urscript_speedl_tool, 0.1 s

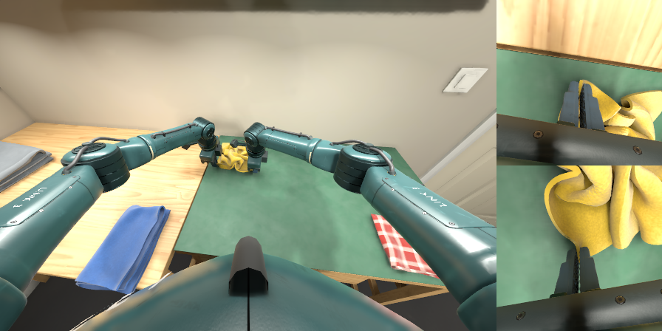R 30 514 491, 3 98 21, 14 -21 97, 4. L -147 514 528, 2 98 20, 14 -20 97, 5. Base. Head 0 45. Camera 1316, 0 71 71, 100 0 0

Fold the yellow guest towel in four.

speedl(in_tool([0.002, 0.011, -0.034, 0.00, 0.00, 0.00]), a=5) # right
rq_move(252) # right
speedl(in_tool([0.000, 0.007, -0.036, 0.00, 0.00, 0.00]), a=5) # left
rq_move(240) # left
set_base([0.000, 0.000, 0.00])
set_head([0.00, 0.00])
